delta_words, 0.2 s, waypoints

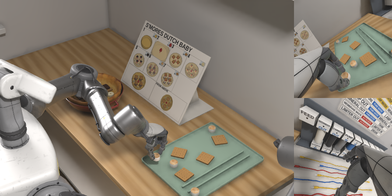R 437 927 850, 0 100 0, 97 0 24, 104, tips 9 -10 133, 25 112 135, 7 113 135, -11 113 131. L 20 1089 1227, 0 100 0, -69 0 -72, 11, tips 15 -31 134, 17 -69 135, 7 -48 69, -11 -46 62. Base. Camera 1163, -1 57 82, 100 1 0

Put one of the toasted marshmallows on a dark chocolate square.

R right 0 L left 13 up 20 away 31 tipaway 0 close 11t500494498i500505499m500500500r500501500 B500500500
